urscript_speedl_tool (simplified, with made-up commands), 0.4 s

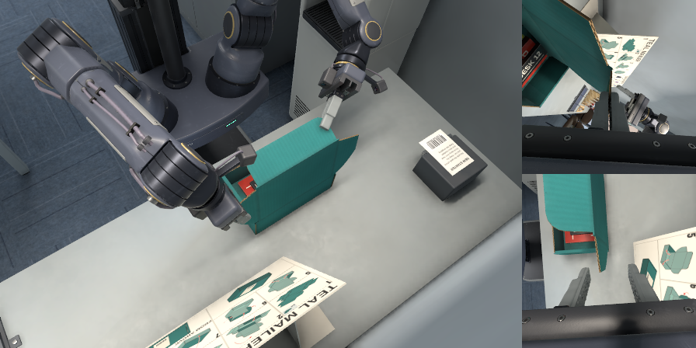R -43 686 311, 31 93 22, 57 0 -82, 51. L 139 695 502, -40 25 -88, 25 -89 -37, 2. Base. Camera 1689, 1 88 48, 100 -1 0

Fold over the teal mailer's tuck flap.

right: speedl(in_tool([0.002, 0.000, 0.000, 0.00, 0.00, 0.00]), a=5)
right: rq_move(176)
left: speedl(in_tool([-0.001, -0.001, 0.000, 0.01, 0.00, 0.00]), a=5)
left: rq_move(176)
set_base([0.000, 0.000, 0.000])
